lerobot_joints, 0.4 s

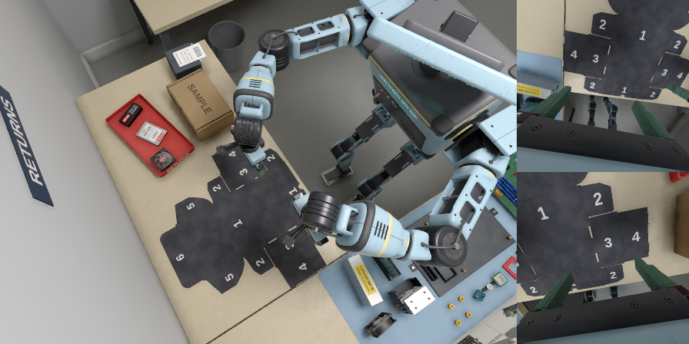R joints 114 18 -80 69 84 -98 49, 603 -108 959, -1 0 -100, 4 -100 0, 110. L joints 120 28 -73 76 94 -106 49, 580 168 1057, -4 -10 -99, -1 -99 10, 110. Torso joints 409. Base. Camera 789 269 1958, -18 -31 -94, -87 50 0
{"right_j1.pos": 113.5, "right_j2.pos": 17.8, "right_j3.pos": -79.8, "right_j4.pos": 69.5, "right_j5.pos": 84.3, "right_j6.pos": -97.9, "right_j7.pos": 49.0, "right_grip.pos": 100, "left_j1.pos": 119.5, "left_j2.pos": 28.1, "left_j3.pos": -72.8, "left_j4.pos": 75.6, "left_j5.pos": 93.7, "left_j6.pos": -105.9, "left_j7.pos": 48.7, "left_grip.pos": 100, "t1.pos": 408.6, "forward.pos": 0.0, "left.pos": 0.0, "turn_left.pos": 0.0}

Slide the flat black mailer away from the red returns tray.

{"right_j1.pos": 113.6, "right_j2.pos": 17.8, "right_j3.pos": -79.8, "right_j4.pos": 69.5, "right_j5.pos": 84.3, "right_j6.pos": -97.9, "right_j7.pos": 49.0, "right_grip.pos": 100, "left_j1.pos": 123.0, "left_j2.pos": 25.7, "left_j3.pos": -77.9, "left_j4.pos": 74.1, "left_j5.pos": 91.9, "left_j6.pos": -105.7, "left_j7.pos": 51.1, "left_grip.pos": 100, "t1.pos": 408.3, "forward.pos": 0.0, "left.pos": -0.1, "turn_left.pos": 0.0}
